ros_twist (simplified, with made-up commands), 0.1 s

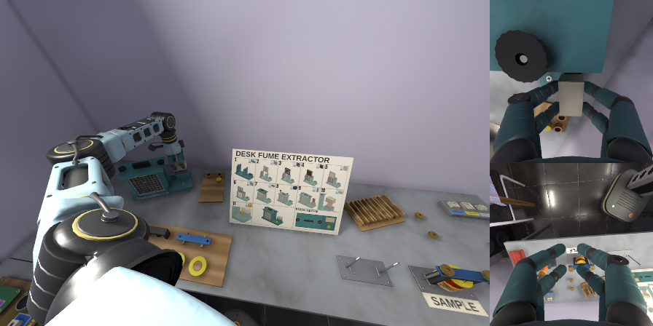R 433 -496 323, 0 0 -100, -41 91 0, 15, tips 19 -16 131, 19 16 131, -19 16 131, -19 -15 131. L 399 635 107, 0 -1 -100, 60 80 -1, 27, tips 18 21 130, 19 -22 131, -19 -22 131, -19 21 131. Base. Head 36 42. Camera 121 50 626, 60 44 -67, 59 -81 0

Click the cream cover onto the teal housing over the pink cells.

right_twist: {linear: {x: 0.000, y: 0.000, z: 0.000}, angular: {x: 0.00, y: 0.00, z: 0.00}}
right_gripper: {position: 0.015}
right_thumb: {thumb_x: 0.000, thumb_y: 0.000, thumb_z: 0.000}
right_index: {index_x: 0.000, index_y: 0.000, index_z: 0.000}
right_middle: {middle_x: 0.000, middle_y: 0.000, middle_z: 0.000}
right_ring: {ring_x: 0.000, ring_y: 0.000, ring_z: 0.000}
left_twist: {linear: {x: 0.000, y: 0.000, z: -0.020}, angular: {x: 0.00, y: 0.00, z: 0.00}}
left_gripper: {position: 0.012}
left_thumb: {thumb_x: 0.000, thumb_y: 0.000, thumb_z: 0.000}
left_index: {index_x: 0.000, index_y: 0.000, index_z: 0.000}
left_middle: {middle_x: 0.000, middle_y: 0.000, middle_z: 0.000}
left_ring: {ring_x: 0.000, ring_y: 0.000, ring_z: 0.000}
cmd_vel: {linear: {x: 0.000, y: 0.000}, angular: {z: 0.00}}
head: {pan: 0.00, tilt: 0.00}
